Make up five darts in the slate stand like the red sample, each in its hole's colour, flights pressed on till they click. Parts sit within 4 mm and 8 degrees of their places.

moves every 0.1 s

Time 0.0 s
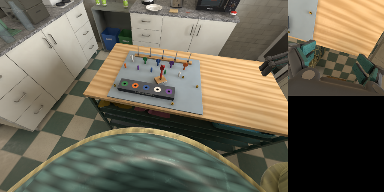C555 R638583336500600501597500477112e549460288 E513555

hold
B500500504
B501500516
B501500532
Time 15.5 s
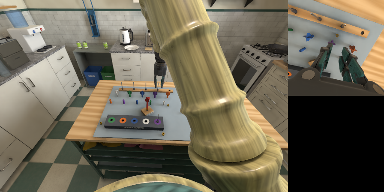C541 R530624430500600499600499494030e507488338 E477541

R504506550e508527531
R504506543e507524527
R503504535e507520522
R502503527e506516516
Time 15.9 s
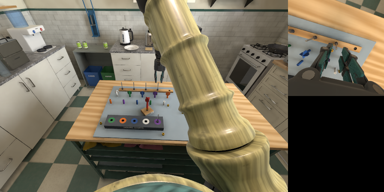C541 R532626448501600499600499494030e511499351 E477541

R501503517e504511510
R500502510e503506506
R500500504e501503503
hold
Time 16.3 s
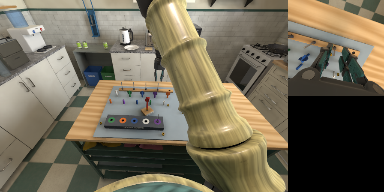C541 R532626452500600500600500494030e512502354 E477541

hold
hold
hold
R499506499500500500489
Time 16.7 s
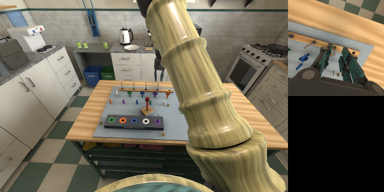C541 R532627452500600500600500494030e512502354 E477541

R498513499
R499518499
R500518499
R500513499
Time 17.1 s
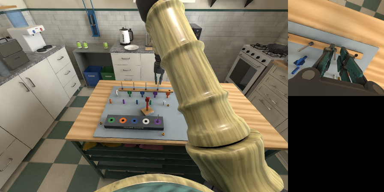C541 R532634452500600500600500494019e512505356 E477541

R500507500
hold
hold
R500500499500500500481
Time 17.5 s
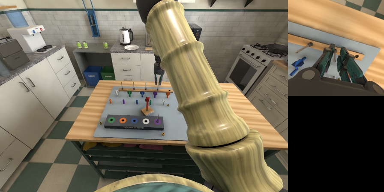C541 R532635452500600500600500494019e512506357 E477541

hold
hold
hold
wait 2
R499488500
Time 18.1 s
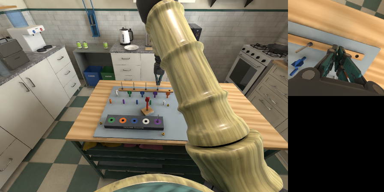C541 R532636452500600500600500494005e512506357 E477541

R499477500
R499466496
R497460491e496478481
R493456481e491472472
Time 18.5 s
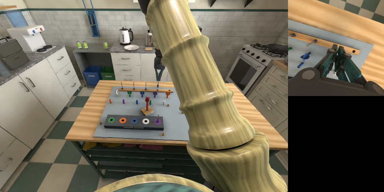C541 R532624451500600500600500494005e511499351 E477541

R490455470e489467464
R488458460e488466459
R486464454e486467455
R484472450e485470454
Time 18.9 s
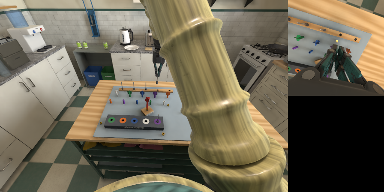C541 R527604434500600501600500494005e506484333 E477541

R483478447e484473453
R483484445e486477453
R483489444e500474454
R482495443e505475456
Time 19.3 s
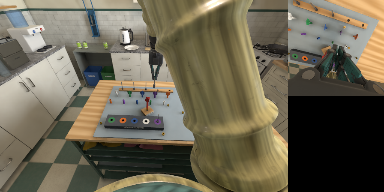C541 R519597410501600501600500494005e502472311 E477541

R483500443e511477459
R482507443e510481463
R482514444e513483470
R484523449e510489480
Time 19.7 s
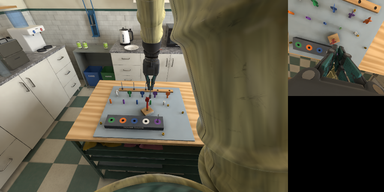C541 R512600385501600501600499494005e506463294 E477541

R486530456499499501500e501497489
R490534466e497502501
R493535477e497505513
R496532487e498507519
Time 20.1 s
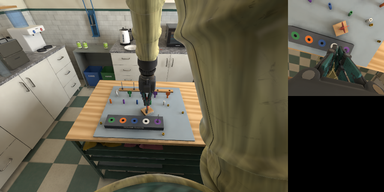C541 R507614370500600500600500495005e505463294 E477541

R498526494e499507519
R499517497e500505514
R499510498e501503509
R500504499e500501504
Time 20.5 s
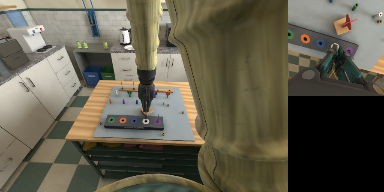C541 R506622368500600500600500495005e505465300 E477541

R500501500e500500501
hold
hold
hold
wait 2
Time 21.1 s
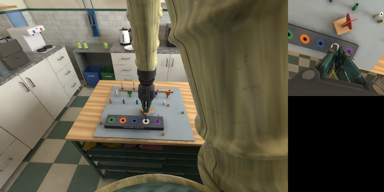C541 R506623368500600500600500495005e505466301 E477541

R500505500
R500510499
R500511499
R500510500
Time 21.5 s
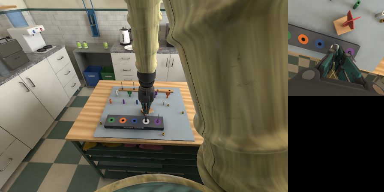C541 R506626368500600500600500495005e505467304 E477541

R500509499
R499508500
hold
R500501500
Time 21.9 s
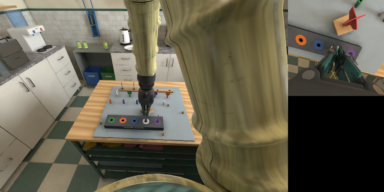C541 R506630368500600500600500495005e505468307 E477541

hold
hold
R500503500
R500507500
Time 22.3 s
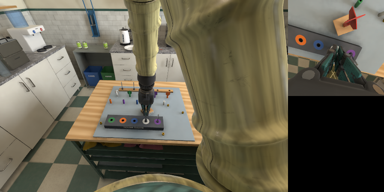C541 R506630368500600500600500495005e505469308 E477541

R500506499
R500503499500500500514
R500501500
hold
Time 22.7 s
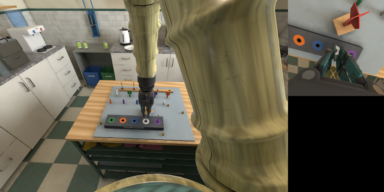C541 R506632368500600500600500495020e505469310 E477541

hold
hold
hold
R499492499
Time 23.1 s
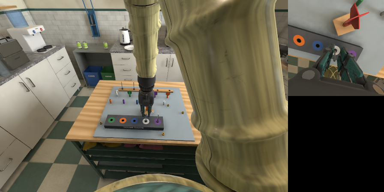C541 R506632368500600500600500495020e505469310 E477541

R499483501
R500475505
R500471512500500500510
R500471528
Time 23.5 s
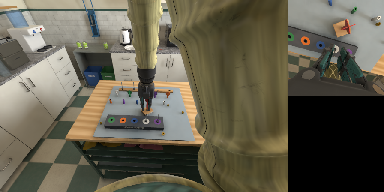C541 R506622371500600500600500495020e505466302 E477541

R501476544
R501485556
R500493561e495517532
R500499562e495521537
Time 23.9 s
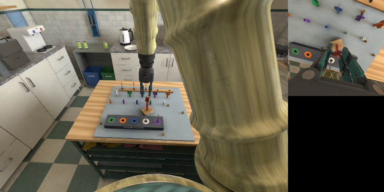C541 R506614397500600499600500495030e504470310 E477541

R500502562
R501506562
R502509562
R500512561
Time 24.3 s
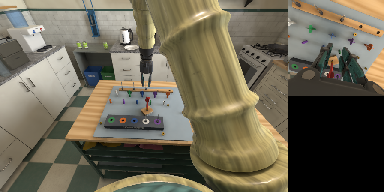C541 R507616424500600499600500495030e505481329 E477541

R500514559
R500515553
R501514546
R501513536
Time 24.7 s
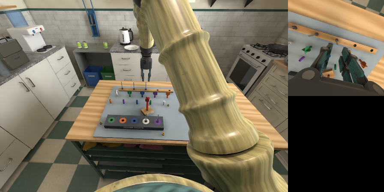C541 R507622446500600499600500495030e508495346 E477541

R500512526e499522519
R499511516e497515512
R499508508e499508507
R500504503e501503503
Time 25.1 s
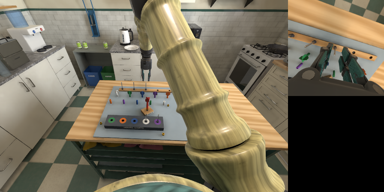C541 R507627453500600499600500495030e508503353 E477541

R500501500
hold
hold
hold
hold
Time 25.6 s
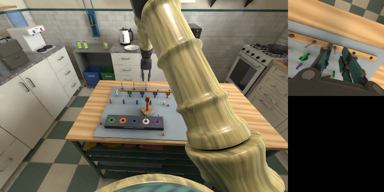C541 R507627453500600500600500495030e508503353 E477541

R499506499500500500489
R499513499
R499518500
R500518500
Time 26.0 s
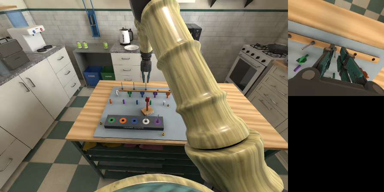C541 R507632453500600500600500495019e508505354 E477541

R500514499
R500507499
R500502499
hold
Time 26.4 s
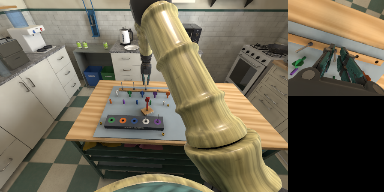C541 R507636453500600500600500495019e508507356 E477541

hold
R500499500500500500481
hold
hold
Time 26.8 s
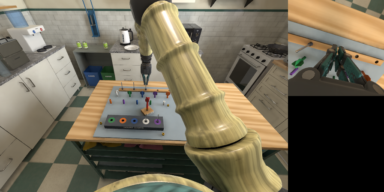C541 R507636453500600500600500495005e508507356 E477541

hold
hold
hold
R499489500
R499478499
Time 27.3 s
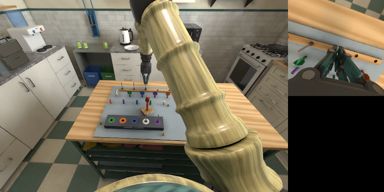C541 R507633453500600500600500495005e508506355 E477541

R498469493
R497467484
R493469469
R489475455
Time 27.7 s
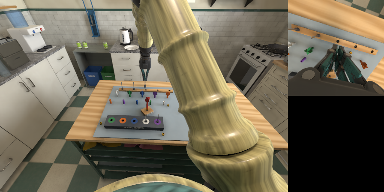C541 R505620443499600500600501495005e507495346 E477541

R487482446e485468458
R487490441
R487497440
R487501440
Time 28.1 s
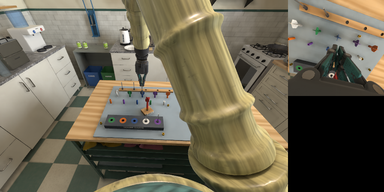C541 R499616417500600501600500495005e502482327 E477541

R487503440
R487505440e500480467
R486507440e503481469
R487508442e501484471
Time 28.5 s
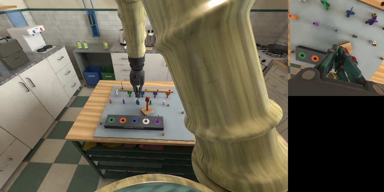C541 R493618391500600501600500495005e500473312 E477541

R489508449e508486478
R490507456e508489483
R492506464e502492485
R493505472e499495488
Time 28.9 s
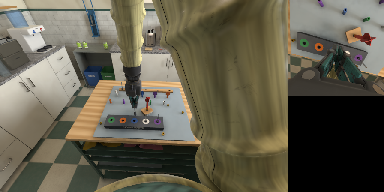C541 R489621373500600500600500495005e501468302 E477541

R495504481e499498493
R497503489e499499496
Re500499499
R500500499
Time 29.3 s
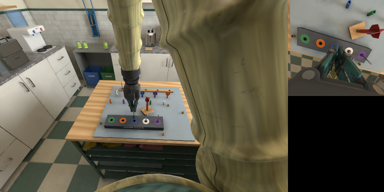C541 R488622369500600500600500495005e501467300 E477541

hold
hold
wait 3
R500506500
R500511500500499499500
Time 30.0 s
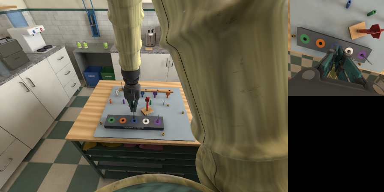C541 R488623369500600500600500495005e501467301 E477541

R499512500
R499511500501500500500
R500509499
R500507499
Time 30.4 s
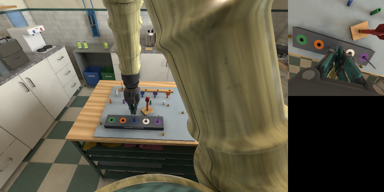C541 R488628369500600500600500495005e499470304 E477541

R500504500
hold
hold
hold
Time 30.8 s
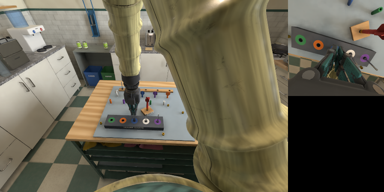C541 R488629369500600500600500495005e499470305 E477541

R500504500
R500507500
R500506500
R500503500500500500514
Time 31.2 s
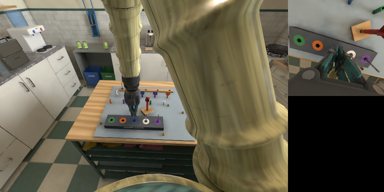C541 R488632369500600500600500495005e499471307 E477541

hold
hold
hold
hold
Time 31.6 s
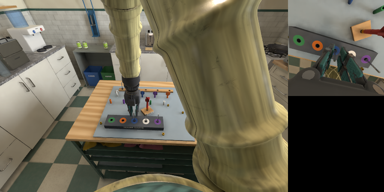C541 R488632369500600500600500495020e499471307 E477541

hold
R500493499
R499485501
R499481508
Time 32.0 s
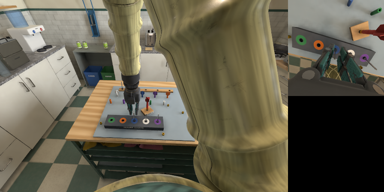C541 R488628369500600500600500495020e499470305 E477541

R499481517500500500510
R498486533
R497491547
R495496555
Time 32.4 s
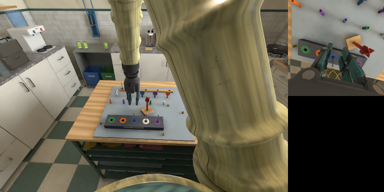C541 R487622386500600500600500495030e500471308 E477541

R495498559500500500500
R496500560
R496502560
R496504560
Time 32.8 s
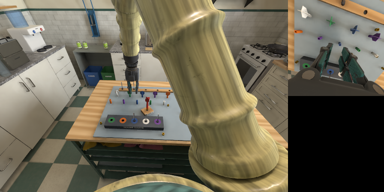C541 R485622412500600499600500495030e500480324 E477541

R495505560
R495506558
R496506556e498532534
R496506550
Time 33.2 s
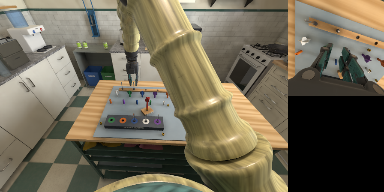C541 R483624437500600499600500496030e500494340 E477541

R496506544
R497505535
R498503527
R499502518
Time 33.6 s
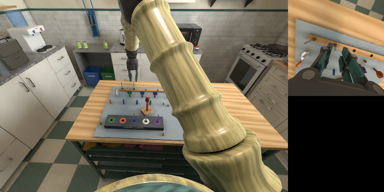C541 R483626452500600499600500496030e501505351 E477541

R499501510
R499501504
hold
hold
hold
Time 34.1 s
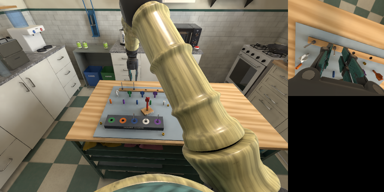C541 R482627454500600500600500496030e501507353 E477541

hold
R499505499500500500489
R499512499
R499517500
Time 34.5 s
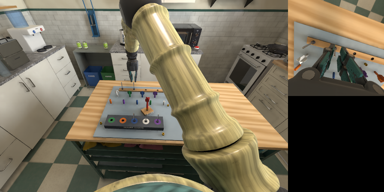C541 R482630454500600500600500496019e501509353 E477541

R500518500
R500514500
R500507499
R500502499
